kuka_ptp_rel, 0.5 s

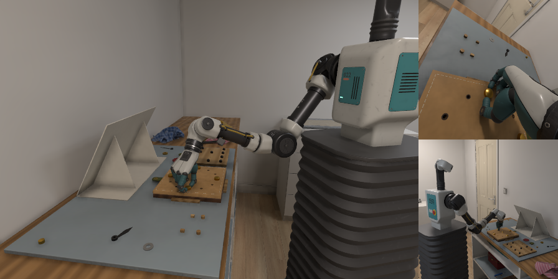R joints 32 -6 80 22 -85 -45, 573 -108 37, 0 0 -100, 65 76 0, 12, tips 17 28 107, 18 65 108, 6 45 63, -10 43 56, -22 42 51. Torso joints 391. Base. Camera 635 620 434, -18 -94 -28, -98 19 0

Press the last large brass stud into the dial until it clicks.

PTP_REL {A1 -0.73, A2 0.87, A3 4.09, A4 0.78, A5 -3.19, A6 1.09}
GRIP(19.1)
SET_thumb({thumb_x 0.0, thumb_y -2.0, thumb_z -0.9})
SET_index({index_x -1.7, index_y 4.0, index_z -1.0})
SET_middle({middle_x 0.0, middle_y -0.9, middle_z 9.4})
SET_ring({ring_x 0.1, ring_y -1.6, ring_z 6.0})
SET_little({little_x 0.8, little_y -3.1, little_z 7.5})
